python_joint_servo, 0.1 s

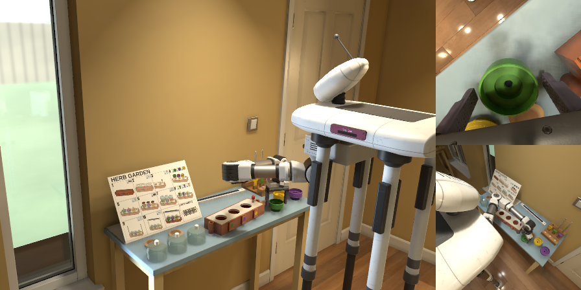R joints -45 85 101 133 101 86 113, 560 -129 44, 0 0 -100, 38 93 0, 94. Torso joints 680. Base. Camera -710 1349 900, 74 -62 -28, -64 -77 3
arm.servo_j([-0.780, 1.483, 1.762, 2.317, 1.765, 1.496, 1.976])
arm.gripper.move(0.094)
torso.move(0.680)
base.move(0.000, 0.000, 0.000)

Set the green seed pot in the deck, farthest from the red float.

arm.servo_j([-0.782, 1.480, 1.772, 2.314, 1.776, 1.490, 1.978])
arm.gripper.move(0.084)
